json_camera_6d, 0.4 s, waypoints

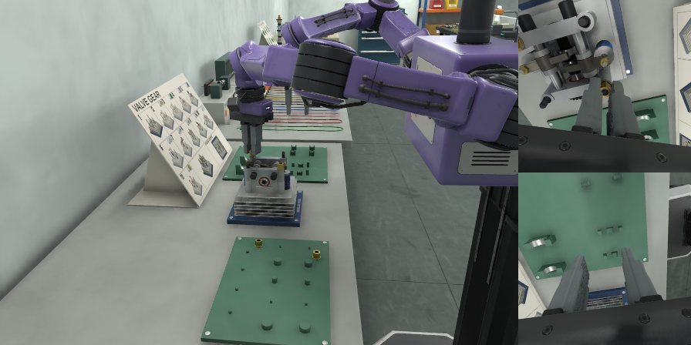R 111 -181 1243, 3 92 39, 99 3 -15, 40. L -16 -59 1057, 3 92 39, -83 -20 52, 12. Base. Camera 496, -3 -92 -39
{"right": {"position": [0.111, -0.181, 1.243], "rotation": [0.144, -0.395, 0.907, 0.989, 0.028, -0.145], "gripper": 0.040}, "left": {"position": [-0.016, -0.059, 1.057], "rotation": [-0.558, 0.341, -0.757, -0.829, -0.196, 0.523], "gripper": 0.012}, "base": [0.000, 0.000, 0.000]}

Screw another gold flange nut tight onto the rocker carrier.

{"right": {"position": [0.112, -0.181, 1.243], "rotation": [0.144, -0.396, 0.907, 0.989, 0.028, -0.145], "gripper": 0.040}, "left": {"position": [-0.017, -0.059, 1.057], "rotation": [-0.994, -0.011, 0.106, 0.102, -0.391, 0.915], "gripper": 0.007}, "base": [0.000, 0.000, 0.000]}
